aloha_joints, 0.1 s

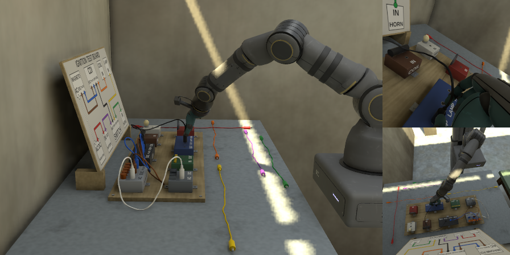R joints 10 51 -32 82 -8 20 79, 533 -358 75, 30 -1 -95, 0 -100 1, 9, tips 15 24 91, 15 55 92, 6 36 60. Torso joints 521. Base. Camera 500 1036 470, 1 -97 -26, -100 -1 1
[0.167, 0.899, -0.561, 1.435, -0.138, 0.348, 1.374, 0.11, 0.015, 0.024, 0.091, 0.015, 0.055, 0.092, 0.006, 0.036, 0.060, 0.521, 0.000, 0.000, 0.000]

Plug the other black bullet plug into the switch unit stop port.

[0.179, 0.912, -0.552, 1.366, -0.136, 0.461, 1.324, 0.11, 0.015, 0.024, 0.091, 0.014, 0.054, 0.092, 0.006, 0.036, 0.062, 0.521, 0.000, 0.000, 0.000]
